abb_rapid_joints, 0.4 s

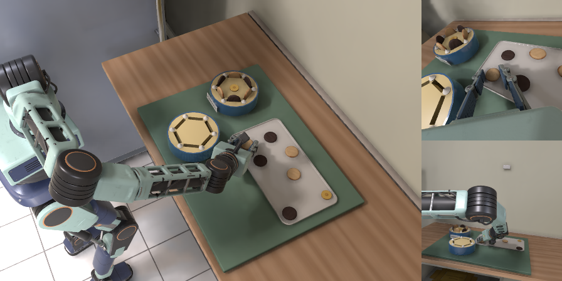R joints -80 -81 -120 93 -8 32 86, 499 -345 41, 74 38 -56, 45 -89 0, 41. Torso joints 392. Camera -89 -897 1180, 36 45 -82, 79 -62 1
MoveAbsJ [-80.3,-80.8,-119.9,93.4,-8.1,32.4,86.1], vmax, fine, tool0;
g_MoveTo 40.8;
Set_torso [392.4];

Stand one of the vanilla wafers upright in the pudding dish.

MoveAbsJ [-80.4,-79.6,-119.8,93.9,-8.1,32.6,86.5], vmax, fine, tool0;
g_MoveTo 39.4;
